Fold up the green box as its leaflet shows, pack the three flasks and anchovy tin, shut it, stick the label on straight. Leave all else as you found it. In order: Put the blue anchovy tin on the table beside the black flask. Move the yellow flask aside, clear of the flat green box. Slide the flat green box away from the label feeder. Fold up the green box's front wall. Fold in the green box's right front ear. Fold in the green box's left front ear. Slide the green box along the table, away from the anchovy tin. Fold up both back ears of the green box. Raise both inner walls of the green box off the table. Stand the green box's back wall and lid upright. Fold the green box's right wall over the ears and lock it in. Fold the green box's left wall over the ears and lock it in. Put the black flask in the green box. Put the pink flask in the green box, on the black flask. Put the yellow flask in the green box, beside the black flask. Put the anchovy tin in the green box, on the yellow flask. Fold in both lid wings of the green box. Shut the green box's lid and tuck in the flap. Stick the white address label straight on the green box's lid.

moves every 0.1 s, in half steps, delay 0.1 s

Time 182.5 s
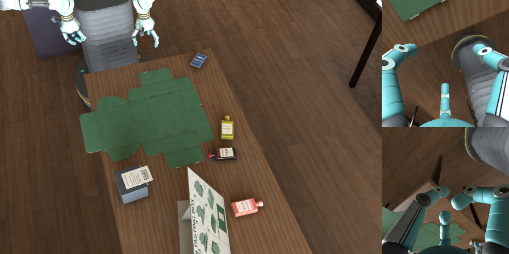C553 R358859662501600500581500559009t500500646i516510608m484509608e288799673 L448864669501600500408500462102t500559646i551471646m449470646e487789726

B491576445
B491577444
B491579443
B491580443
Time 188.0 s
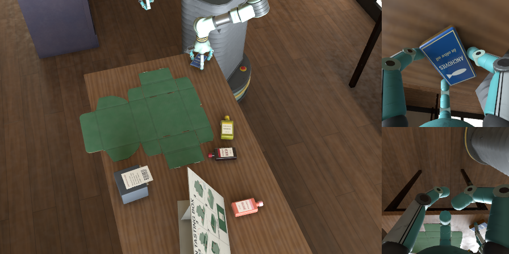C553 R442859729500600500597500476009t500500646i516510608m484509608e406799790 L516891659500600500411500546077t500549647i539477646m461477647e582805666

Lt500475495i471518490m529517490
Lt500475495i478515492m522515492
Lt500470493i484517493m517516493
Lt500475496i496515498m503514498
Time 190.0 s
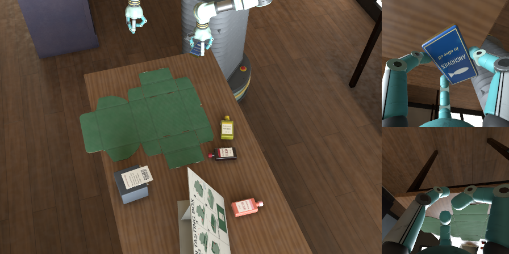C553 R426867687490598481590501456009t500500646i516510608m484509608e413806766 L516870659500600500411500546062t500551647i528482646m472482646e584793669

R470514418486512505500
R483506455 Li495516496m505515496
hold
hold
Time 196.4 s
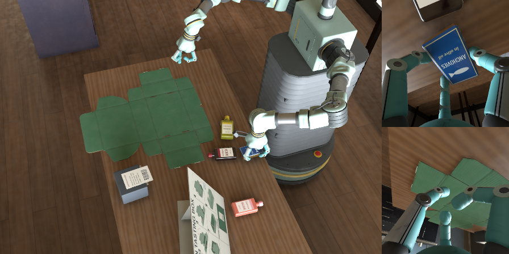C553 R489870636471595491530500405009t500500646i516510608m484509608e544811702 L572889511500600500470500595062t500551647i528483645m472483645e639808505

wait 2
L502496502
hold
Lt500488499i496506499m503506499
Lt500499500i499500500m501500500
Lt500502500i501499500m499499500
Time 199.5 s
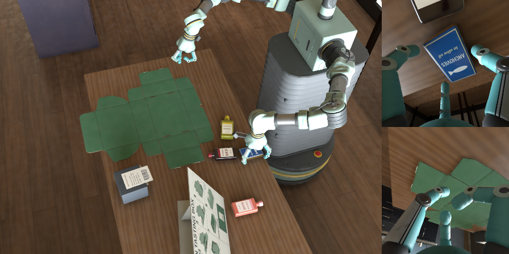C553 R489870636471595491530500405009t500500646i516510608m484509608e544811702 L571888511500600500469500595098t500557647i549471647m451471647e639808505

L479460543500464500500
L472474548500458500500
L470484550500452500500
L468486554500450500500
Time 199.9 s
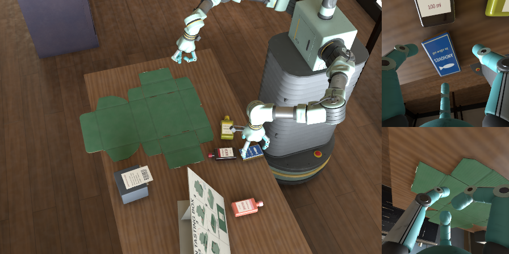C553 R489870636471595491530500405009t500500646i516510608m484509608e544811702 L568881517500600500453500588101t500558647i551471647m449471647e636805506

L468488554500450500500
L470488554500450500500
L470488554500450500500
L470488554500450500500
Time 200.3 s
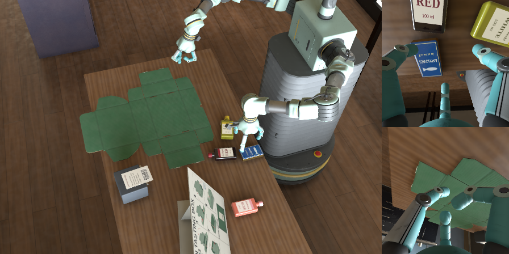C553 R489870636471595491530500405009t500500646i516510608m484509608e544811702 L563880525500600500431500572101t500558647i551471647m449471647e630804509

L468488554500450500500
L468488554500452502500
L468490554500452502500
L468488554500450502500
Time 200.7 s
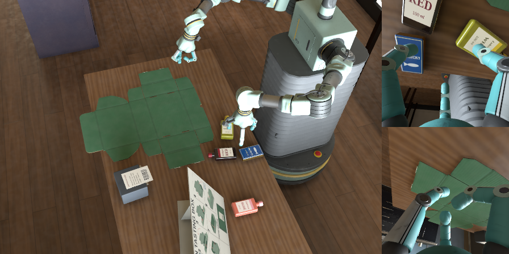C553 R489870636471595491530500405009t500500646i516510608m484509608e544811702 L558878533500600500414500551101t500558647i551471647m449471647e624803513

L468488554500450500500
L470488554500450500500
L470488554500450500500e453494535
L472490552500454500500
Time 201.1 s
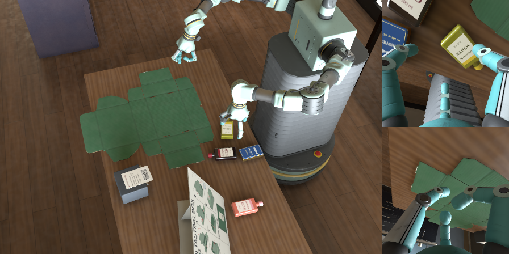C553 R489870636471595491530500405009t500500646i516510608m484509608e544811702 L553877541500600500404500527101t500558647i551471647m449471647e618803517

L479490539500466500500
hold
L497496510500492500500
hold
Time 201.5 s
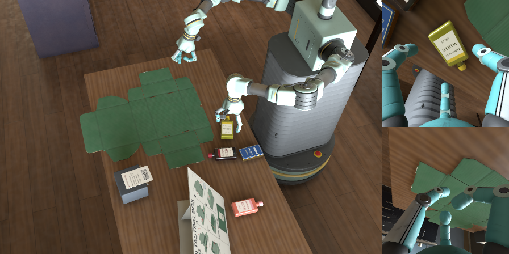C553 R489870637471595491530500405009t500500646i516510608m484509608e544811702 L549876548500600500400500506101t500558647i551471647m449471647e612802521

hold
hold
L500526502
L500554502
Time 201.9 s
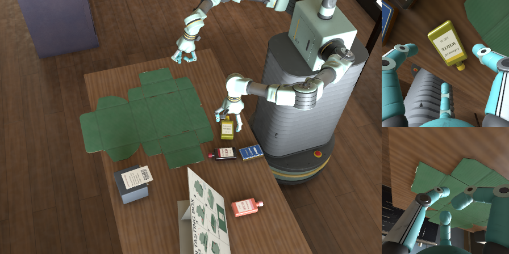C553 R489870636471595491530500405009t500500646i516510608m484509608e544811702 L548876548500600500400500505101t500558647i551471647m449471647e612802521

L502570502
L500568500
L502554500
L502542500
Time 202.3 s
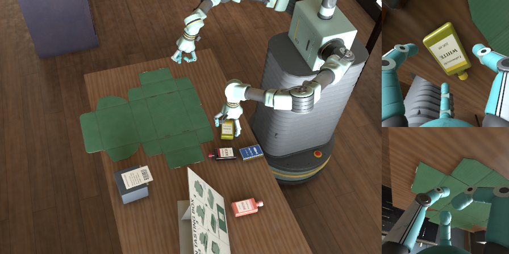C553 R489870636471595491530500405009t500500646i516510608m484509608e544811702 L548886548500600500400500505101t500558647i551471647m449471647e611807521

L502526502
hold
hold
hold
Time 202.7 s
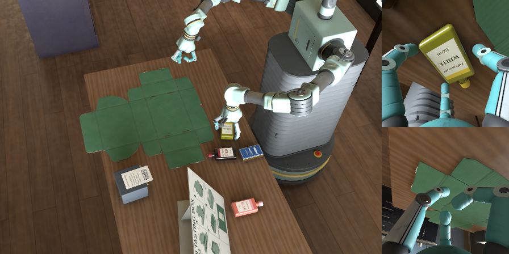C553 R489870636471595491531500405009t500500646i516510608m484509608e544811702 L548891548500600500400500505101t500558647i551471647m449471647e610811520

hold
Lt500490500i493504500m507504500
Lt500486500i490506500m510506500
Li490506500m510506500
Lt500494500i490506500m510506500
Li496502500m504502500
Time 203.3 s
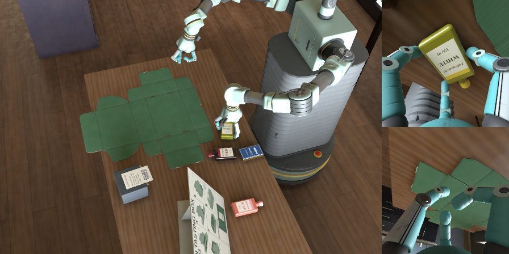C553 R489870636471595491530500405009t500500646i516510608m484509608e544811702 L548891548500600500400500505082t500547647i543475647m457475647e610811520

Lt500489498i487508497m513508497
Lt500479495i478514494m522514494
Lt500476494i476516492m524517492
Lt500472493i479518492m521518492
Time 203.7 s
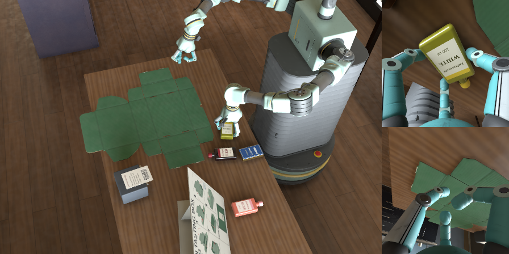C553 R489870636471595491530500405009t500500646i516510608m484509608e544811702 L548891548500600500400500505070t500546647i534477646m466477646e610811520

Lt500473493i486519494m514519494
Lt500476495i495517497m506517497
Lt500479496i500516499m501516498
Lt500482497i504514499m497514499
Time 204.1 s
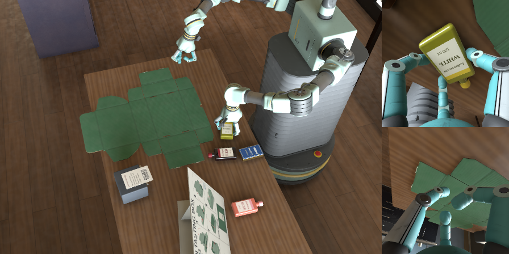C553 R489870636471595491530500405009t500500646i516510608m484509608e544811702 L548891548500600500400500505061t500546646i527478645m473478645e610811520

Lt500483497i505512499m496512499
L502492498500498500500t500484498i505510500m495510500
L505468492500492500500t500483497m496511499
L507442482500484500500t500481497i503512499m497513499
L510424471500474502500t500480496i502513498m498514498
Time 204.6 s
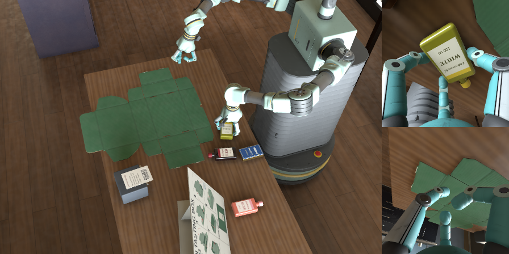C553 R489870636471595491530500405009t500500646i516510608m484509608e544811702 L548890548500600500400500504063t500548647i529479645m471479645e610811520

L515424461500464502500
L518442453500456500500m498513499
L518460447500450500500i502513499m498514499
L516478443500448500500t500478496i502514499
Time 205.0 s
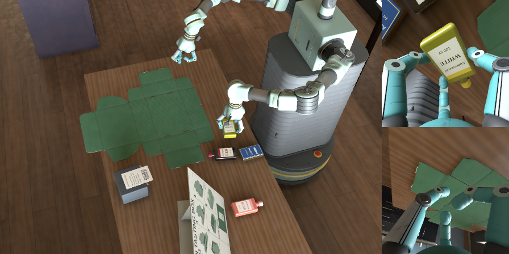C553 R489870636471595491531500405009t500500646i516510608m484509608e544811702 L550879542500600500401500487063t500548647i528480645m471480645e615805518

L518490441500448500500m499515498
L518496441500448500500
L518498441500448500500t500479496i502513498m498514498
L518498443500448500500t500480496m498513498
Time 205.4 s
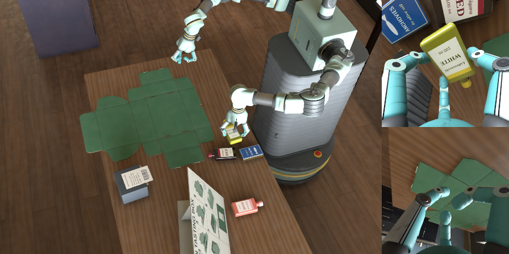C553 R489870636471595491530500405009t500500646i516510608m484509608e544811702 L552877533500600500408500460062t500548647i528480646m471480646e620805515

L518498443498448500500i503512499m498512499
L518498443498448500500
L518498443498448500500t500478496i502513499m499514499
L518498441500446500500i502514498m499514498
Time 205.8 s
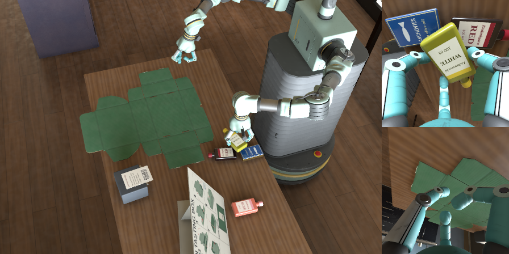C553 R489870636471595491531500405009t500500646i516510608m484509608e544811702 L555878524500600500423500436063t500548647i528480645m471480646e624806512

L518498441500446500500
L518498441500446500500i502513498m498513498
L518498443498448502500
L518498443498448502500t500479496i503512499
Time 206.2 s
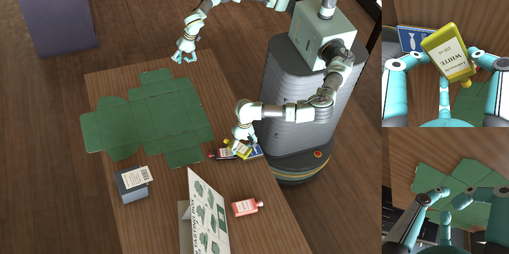C553 R489870636471595491530500405009t500500646i516510608m484509608e544811702 L557878514500600500445500417062t500548647i528481645m472480646e627808510

L518498443498448502500
L518498443500448500500
L518498443500448500500
L518496443500448500500
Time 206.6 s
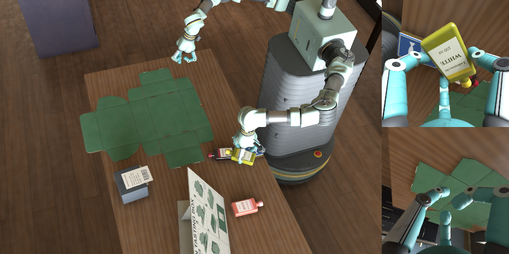C553 R489870636471595491530500405009t500500646i516510608m484509608e544811702 L560879505500600500471500404063t500548647i529480646m472480646e631809508

L518496443500448500500
L518496443498448500500
L518500445498448500500
L518508449498452500500
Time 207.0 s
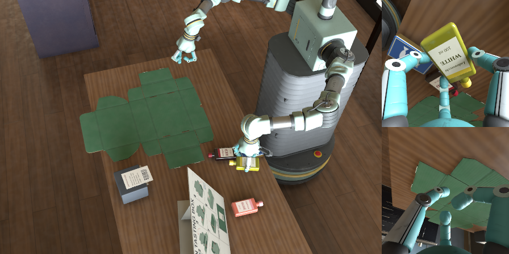C553 R489870636471595491530500405009t500500646i516510608m484509608e544811702 L563879495500600500499500400063t500548647i529480646m472480646e632810507

L515518455500456500500
L513530465500466500500
L510540475500474502500
L507548486
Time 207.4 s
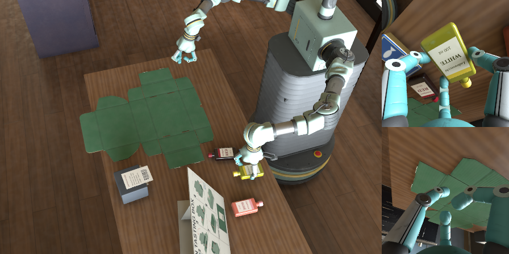C553 R489870636471595491531500405009t500500646i516510608m484509608e544811702 L565882487500600500523500403063t500548647i529480646m472480646e633813507

L504548494
L502534500498498500500
hold
hold
